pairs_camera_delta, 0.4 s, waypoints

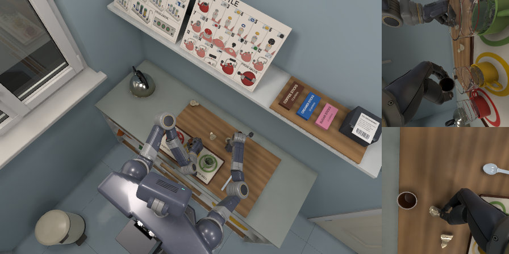R 258 102 1612, -30 -30 90, 23 90 37, 0, tips 15 40 125, 17 51 126, 6 45 63, -10 43 56, -22 42 51. L 7 95 1488, -41 -46 79, -88 44 -20, 31, tips 15 -21 125, 24 -67 126, 5 -67 126, -10 -42 56, -22 -41 51. Base. Camera 2347, 5 -42 -91

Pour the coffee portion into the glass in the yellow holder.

R: position x=+0 y=+0 z=-1 rotation rx=+0.1 ry=-0.1 rz=+0.1 thumb thumb_x=+3 thumb_y=+30 thumb_z=-14 index index_x=+6 index_y=-30 index_z=-16 middle middle_x=+0 middle_y=+0 middle_z=+0 ring ring_x=+0 ring_y=+0 ring_z=+0 little little_x=+1 little_y=+0 little_z=+1 | L: position x=+7 y=+10 z=-4 rotation rx=+14.7 ry=-14.0 rz=+16.2 grip=-15 thumb thumb_x=+2 thumb_y=-26 thumb_z=-7 index index_x=-1 index_y=+11 index_z=-3 middle middle_x=+0 middle_y=+12 middle_z=-4 ring ring_x=+0 ring_y=+0 ring_z=+0 little little_x=+0 little_y=+0 little_z=+0 | base forward=+0 left=+0 turn_left=+0.0
